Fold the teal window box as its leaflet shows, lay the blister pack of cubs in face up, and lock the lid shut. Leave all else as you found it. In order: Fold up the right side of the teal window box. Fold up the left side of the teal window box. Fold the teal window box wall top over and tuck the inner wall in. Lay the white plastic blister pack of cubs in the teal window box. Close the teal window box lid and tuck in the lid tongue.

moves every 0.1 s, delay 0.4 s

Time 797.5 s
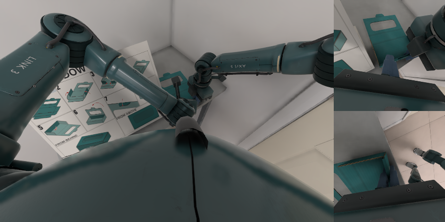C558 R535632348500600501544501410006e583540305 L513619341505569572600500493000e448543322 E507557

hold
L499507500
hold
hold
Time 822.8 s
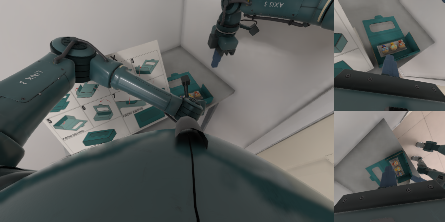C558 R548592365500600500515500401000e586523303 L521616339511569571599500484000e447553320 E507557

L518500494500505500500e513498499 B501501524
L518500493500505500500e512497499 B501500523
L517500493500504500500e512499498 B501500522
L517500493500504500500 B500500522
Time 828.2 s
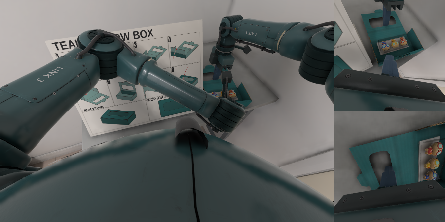C557 R557614369502599489515489402000e578540307 L547603329527568568593500464000e465548318 E507557

R501485493510500502500
R502484491515500502500
R502485489520500503500
R502486488522500504500
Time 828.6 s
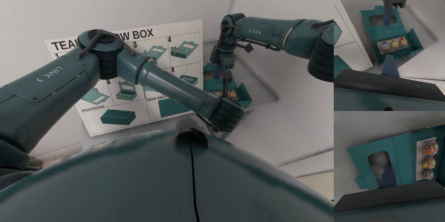C557 R557611368502600491516490402000e581537306 L547603328527568568593500463000e465548318 E507557

R503488487522499504500
R503490486522499504500
R503493486521500504500
R502493487518500504500
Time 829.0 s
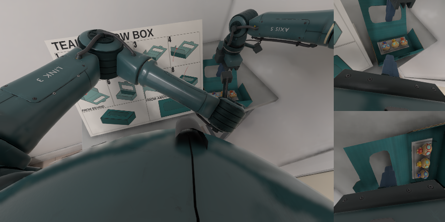C557 R558605365499599513515513402000e597527299 L547603328527568568593500463000e465548318 E507557

R502488489e518504482
R504482493500500501500
R504478509494500499500
R503477525491500498500
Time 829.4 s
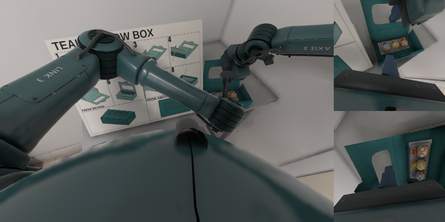C557 R559600359494589544514545412000e611523287 L547603329527568568593500464000e465548318 E507557

R501480535489500498500
R502486538489500499500
R502495539490500499500
R503502539491500499500
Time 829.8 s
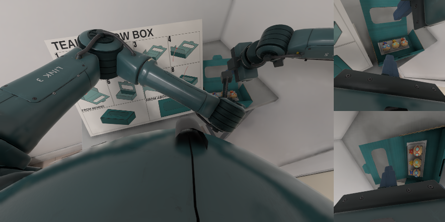C557 R560593357493587549513549414000e615522283 L547603329527568568593500464000e465548319 E507557

R503505533493500499500
R504505524495500499500
R503503513
hold
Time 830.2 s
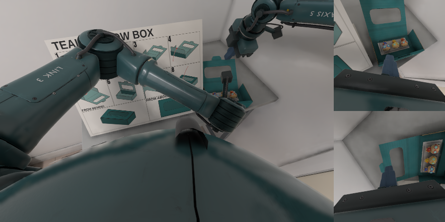C557 R561587373495594535514535407000e604521293 L547603329527568568593500464000e465548318 E507557

hold
hold
hold
hold
